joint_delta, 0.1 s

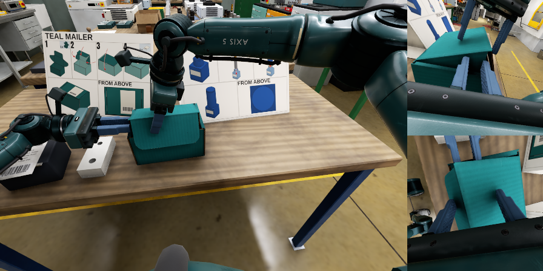R joints 107 13 -99 81 -74 66 -28, 515 57 139, 17 34 -93, 98 4 20, 70. L joints 51 49 -51 84 -33 63 -83, 516 133 122, 5 -100 -7, -100 -5 -1, 22. Torso joints 271. Base. Camera 113 -12 408, 75 -11 -65, -14 -99 0

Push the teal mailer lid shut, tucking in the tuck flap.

R532519458588432427570499 L502500500501500500503500 T498 B500500500
